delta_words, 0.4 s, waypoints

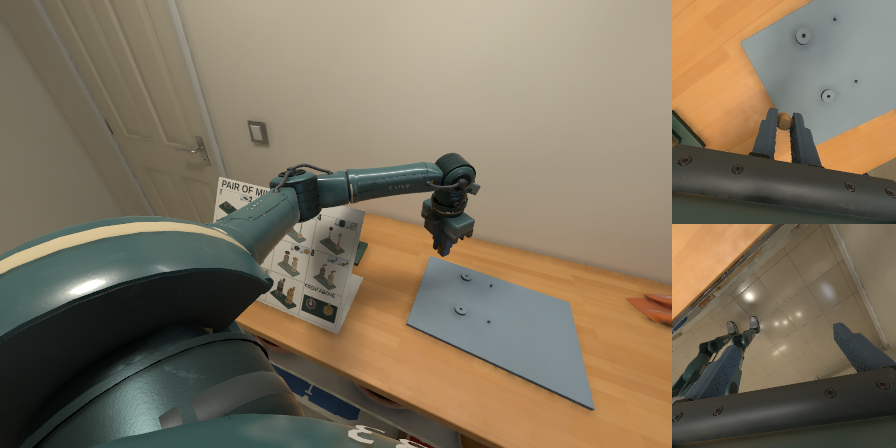R 636 190 -239, 0 100 0, 68 0 -73, 110. L 259 408 445, 17 98 6, 36 0 -93, 16. Base. Head 47 37. Camera 1444, 0 60 80, 100 0 0

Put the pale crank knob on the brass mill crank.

R right 0 L left 109 up 16 away 97 tipaway 0 close 7 B500500500 E500500
